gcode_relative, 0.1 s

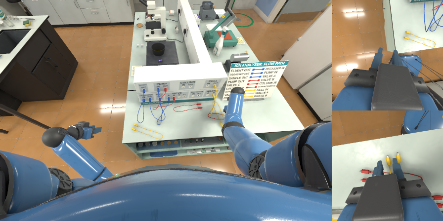R 446 -485 858, -43 -2 -90, -4 100 0, 30. L 382 360 1026, 48 -15 -87, -30 -95 0, 30. Base. Camera 97 -5 1669, 50 -4 -87, -8 -100 0

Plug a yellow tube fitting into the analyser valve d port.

T1 G91 G1 X0.0 Y0.0 Z-5.2
